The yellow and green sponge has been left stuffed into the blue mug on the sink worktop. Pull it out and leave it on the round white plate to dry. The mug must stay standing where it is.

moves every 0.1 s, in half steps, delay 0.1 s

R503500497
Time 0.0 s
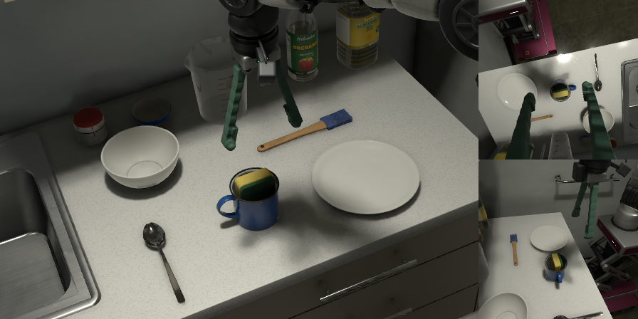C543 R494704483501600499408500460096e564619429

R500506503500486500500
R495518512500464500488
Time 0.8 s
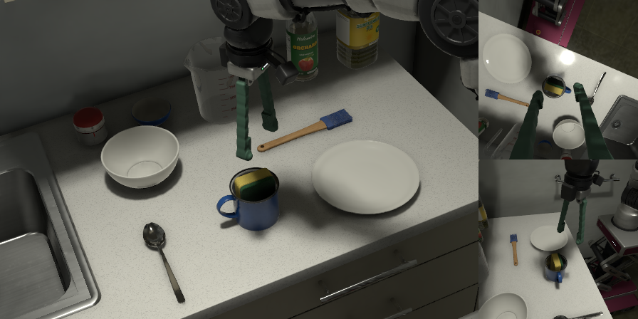C543 R491716492501600500456500410063e559624439

R493536522501438502500
R495538518501438502500
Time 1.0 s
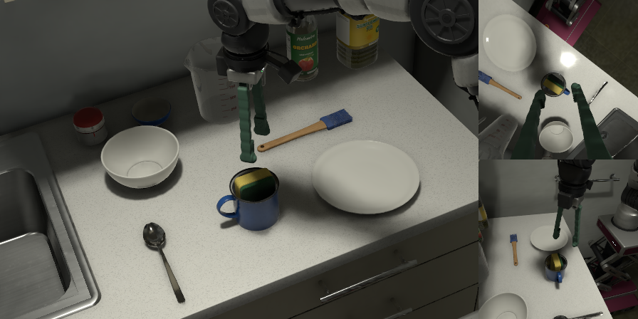C543 R490720495501600500478500402054e558626442

R495540515501438502500
R495540515501440502500
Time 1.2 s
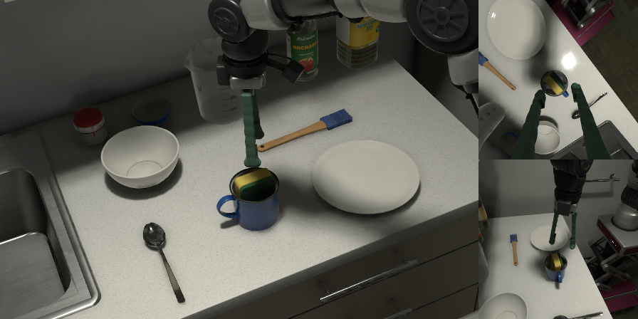C543 R489725497500600500502500400054e557627446

R497538508500442500500
R500536503501448502500
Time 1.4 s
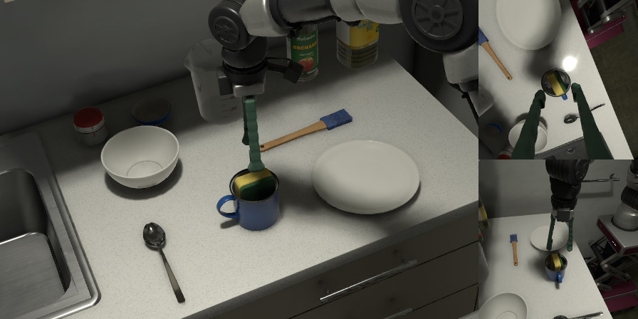C543 R489730498500600499525499403054e556629449

R502526499501464502500
hold
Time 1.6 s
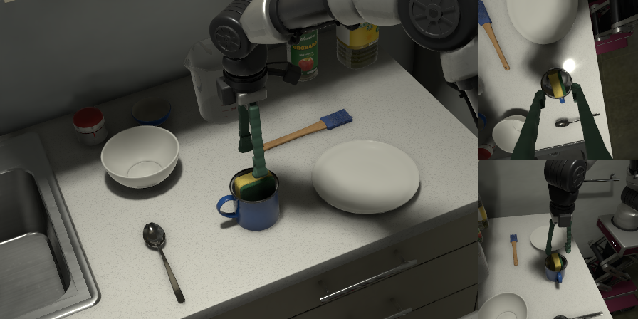C543 R489733499500600500539500408054e557630451

hold
R500498497500500500500
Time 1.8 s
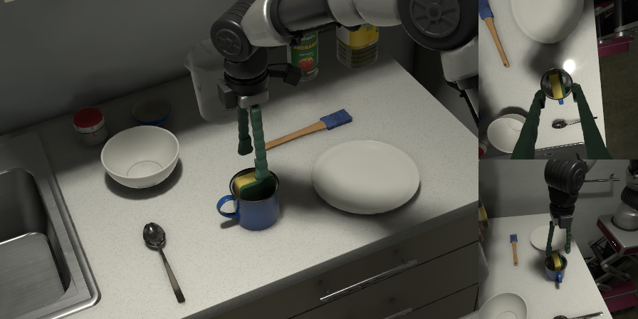C543 R489733499500600500540500408054e557630451

R500498497
R500502497
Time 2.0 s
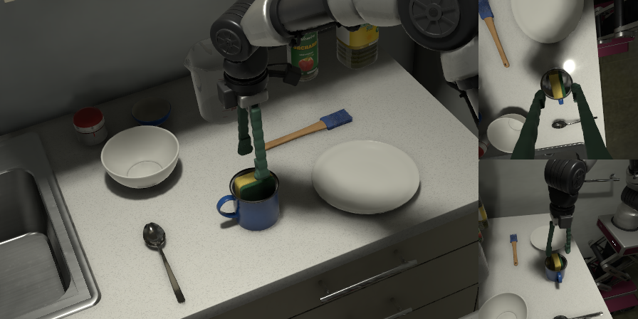C543 R489733499500600500540500408054e557630451

R500514497
R502528499
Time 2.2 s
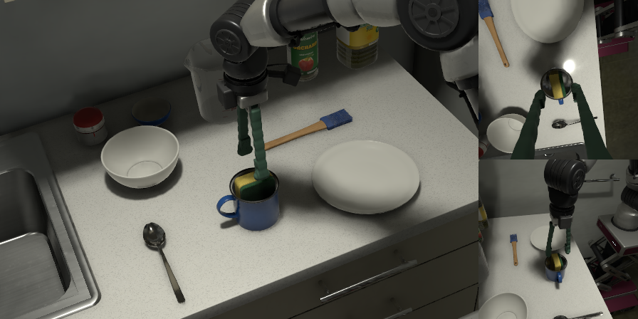C543 R488735499500600500540500408054e556631451

R502540499
R502544499
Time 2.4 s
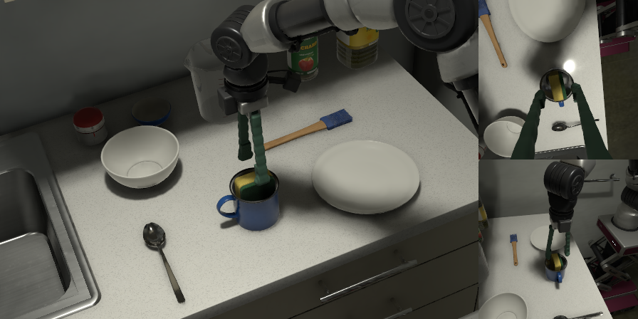C543 R488739499500600499540499408054e555632453

R502536499
R502524499
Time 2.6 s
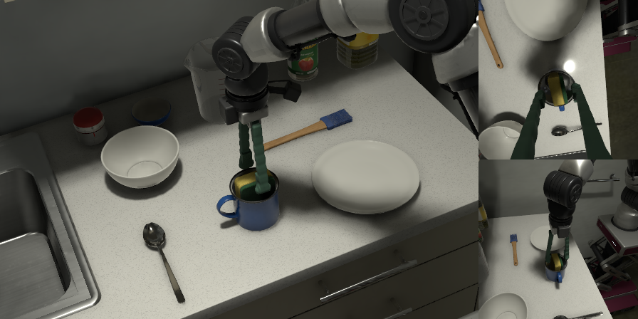C543 R488744499500600499540499408054e554633454

R503510497
hold
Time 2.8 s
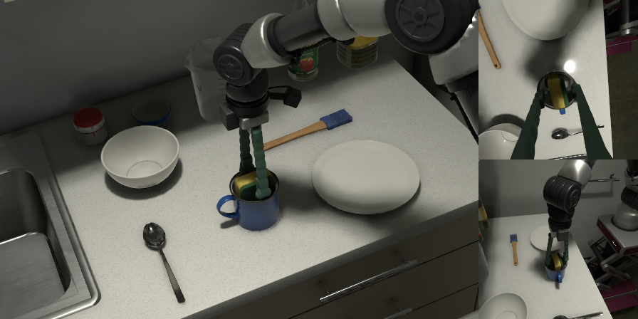C543 R489745499500600499540500408054e553634455

hold
R500498497500500500460
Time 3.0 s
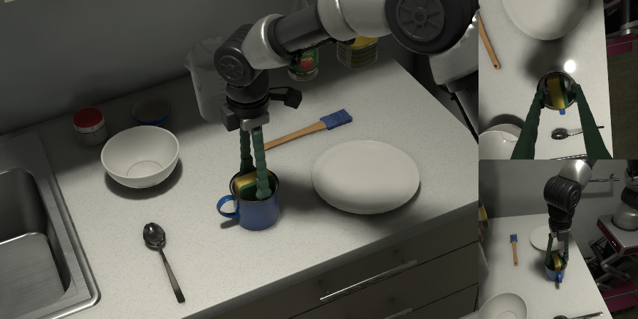C543 R489745499500600500540500408054e554633455

R500498497500500500460
R500498497500500500460
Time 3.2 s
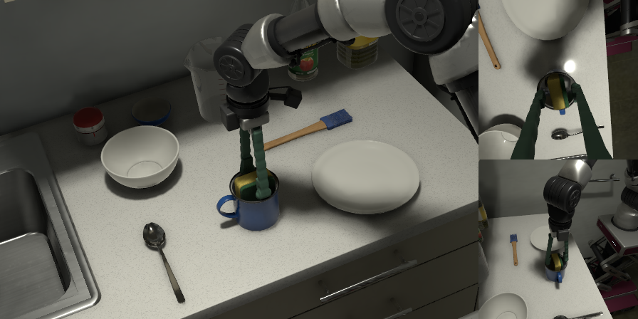C543 R489745499500600499540499408038e553634455

R502498496503500500463
hold
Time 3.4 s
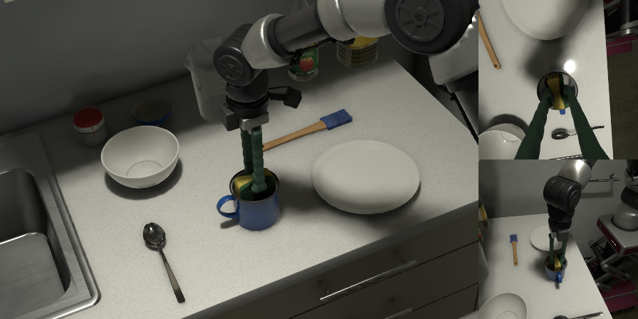C543 R489745499500600500540500408008e553633454

R502498496500500500500
R502494499
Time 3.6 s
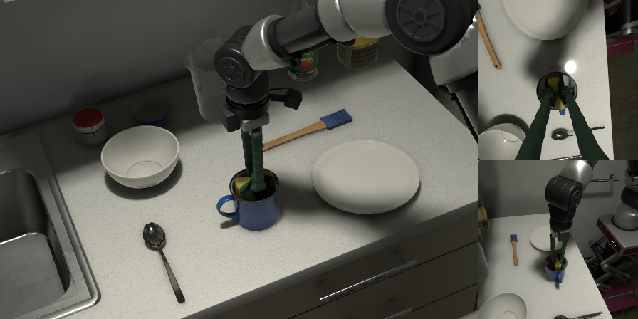C543 R489745499500600500540500408007e553633454

R502480499
R500462497
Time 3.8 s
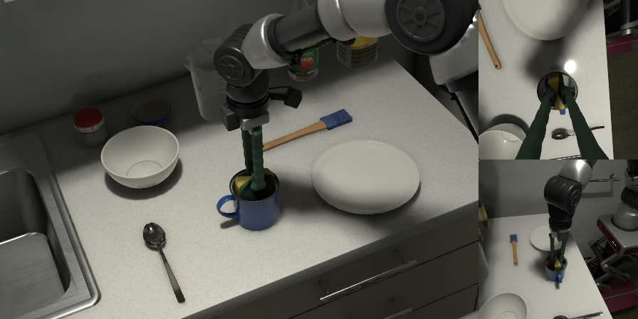C543 R489744499500600500540500408007e554633454

R502444496
R502432496
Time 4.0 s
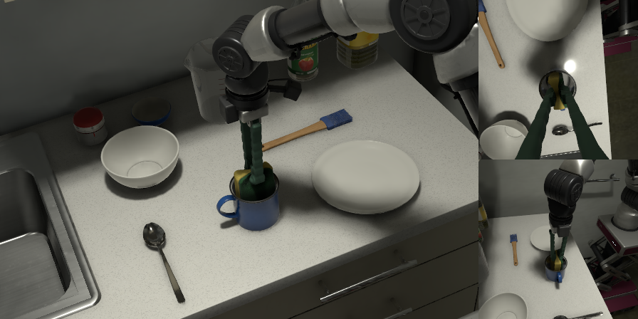C543 R489738499500600500540500408007e555631452

R502424496
R502430496
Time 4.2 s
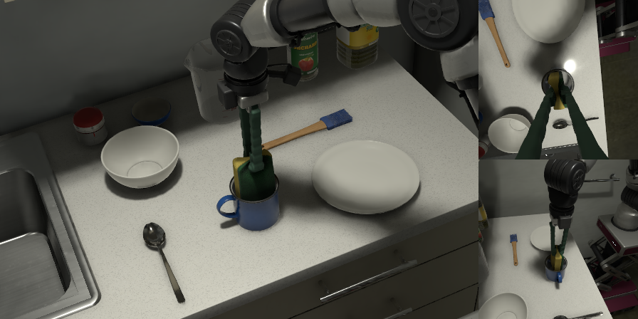C543 R489729499500600500540500408007e557629450

R500446497
R502464499
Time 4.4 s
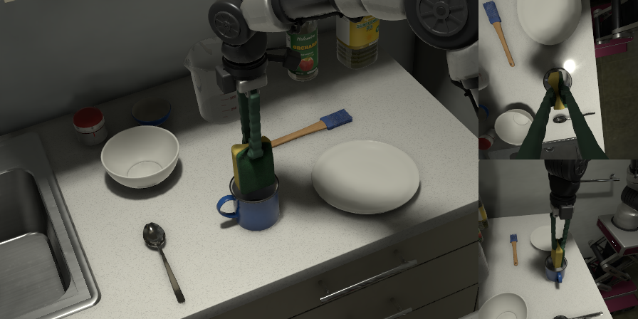C543 R489723499500600500540500408007e558628449

R502482499
R502492496
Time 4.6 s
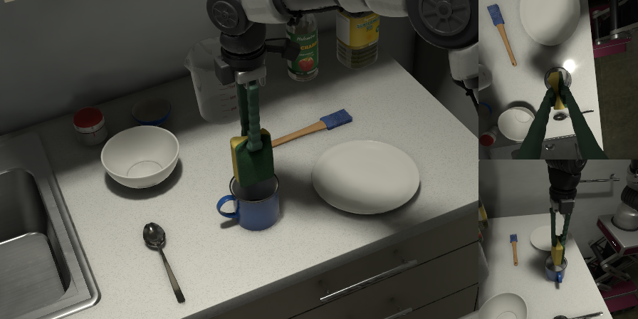C543 R489721499500600500540500408007e559628448

hold
hold
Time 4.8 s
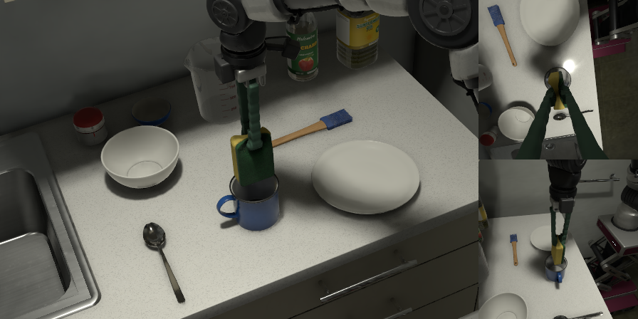C543 R489721499500600500540500408007e559628448

hold
hold
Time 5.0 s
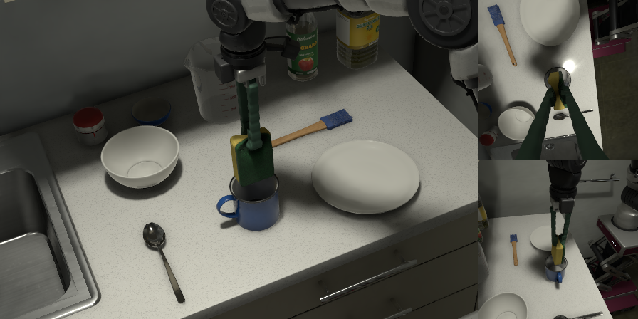C543 R489721499500600500540500408007e559628448

R502498496
R503498495
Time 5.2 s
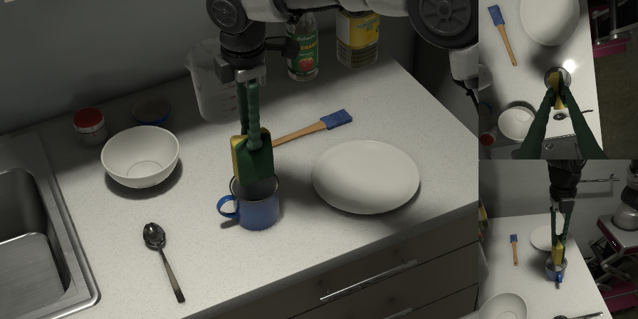C543 R489721499500600500540500408007e559628448

hold
hold
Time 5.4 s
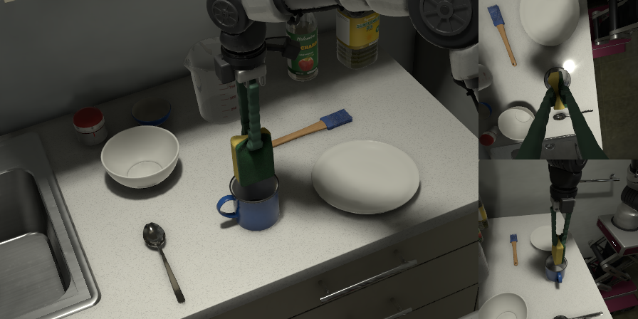C543 R489721499500600500540500408007e559628448

R504498499
R518498503
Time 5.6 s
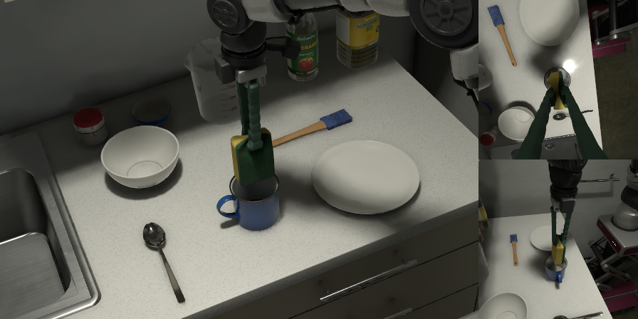C543 R489721499500600500540500408007e559628448

R536498508
R559498515
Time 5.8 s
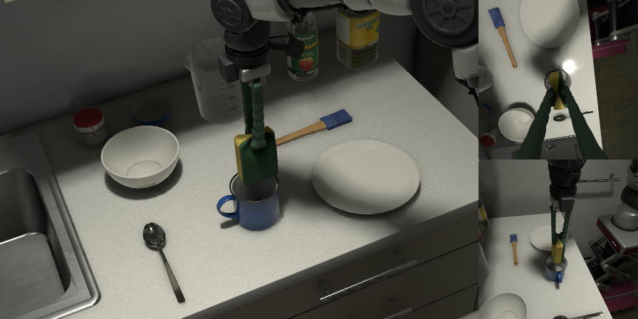C543 R492721500500600500540500408007e561626448

R578498522
R590498527
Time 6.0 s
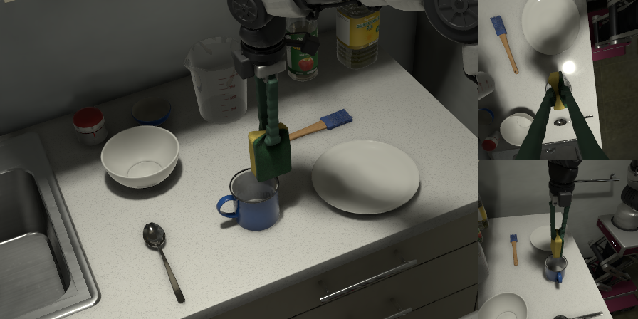C543 R501721503500600500540500408007e566624447

R597498529
R597500529
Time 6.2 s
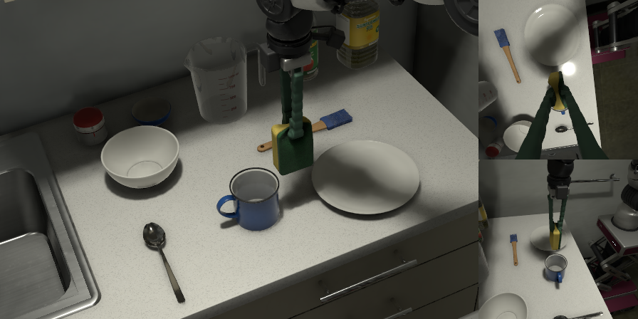C543 R511721506499600500540500408007e571622445

R599506528
R596518528
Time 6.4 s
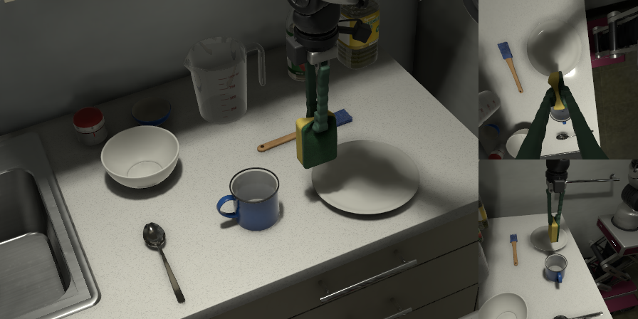C543 R522722510499600500540500408007e576621444

R590534527
R574556523
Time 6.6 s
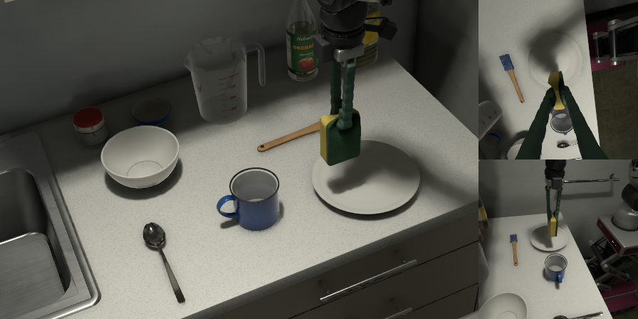C543 R532726513499600500540500408007e579621445

R554570516
R532570506
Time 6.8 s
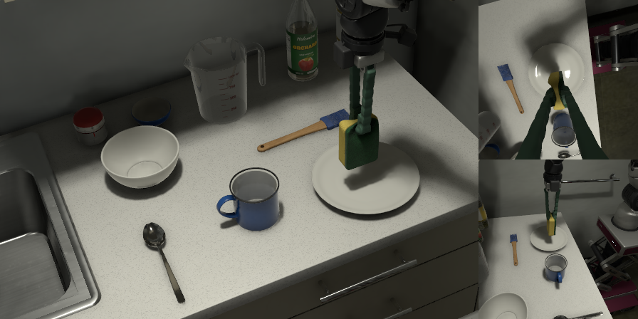C543 R538734515499600499540500408007e580622448

R514558501
R504542499
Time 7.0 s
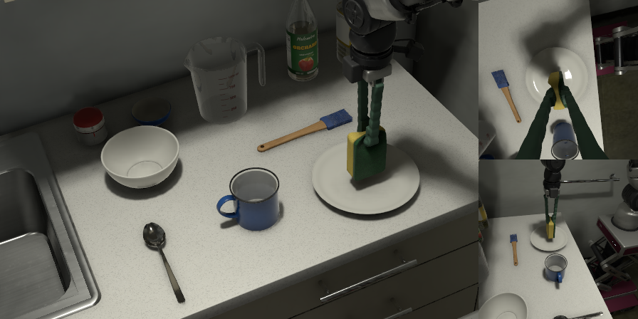C543 R539740515500600499540500408007e580623451

R502528499
R502514496
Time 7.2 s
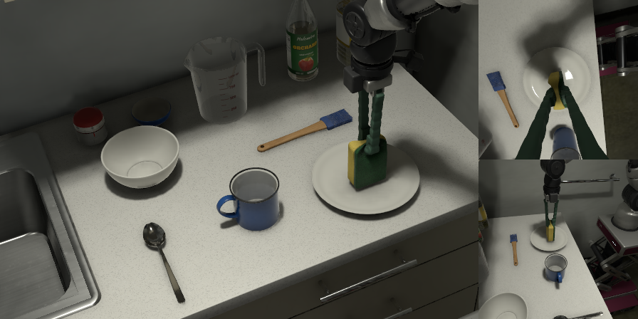C543 R540744516500600500540500408007e579624453

hold
hold
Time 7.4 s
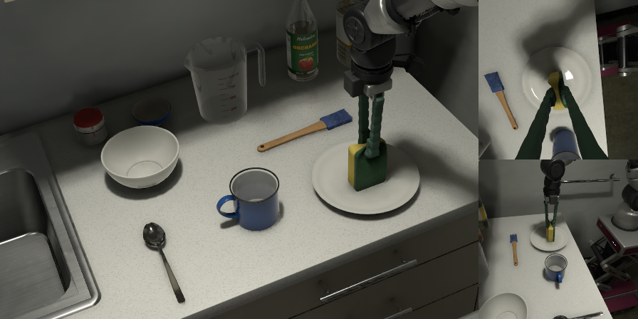C543 R540745515500600500540500408007e579624453

hold
R502498499500500500539
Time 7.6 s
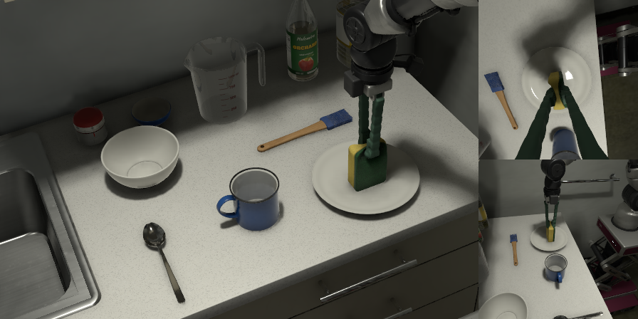C543 R540745515500600500540500408007e579624453

hold
hold
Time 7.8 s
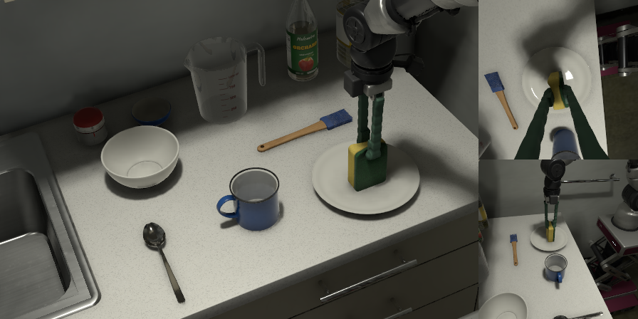C543 R540745516500600500540500408036e579624453

hold
R500496497500500500529
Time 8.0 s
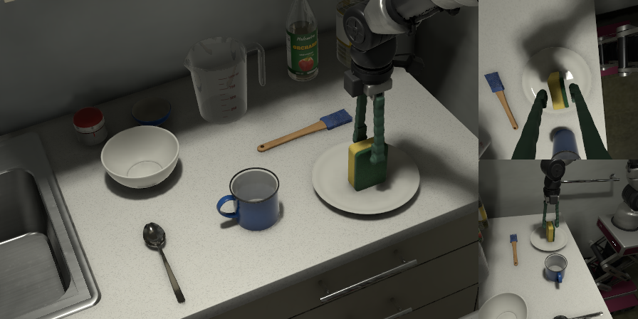C543 R540745516500600500540500408046e579624453

R500480497
R500460497500500500536
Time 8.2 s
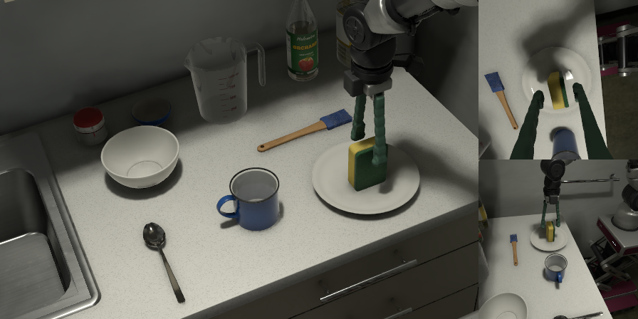C543 R539743516500600500540500408075e579624452

R502438496
R502420496
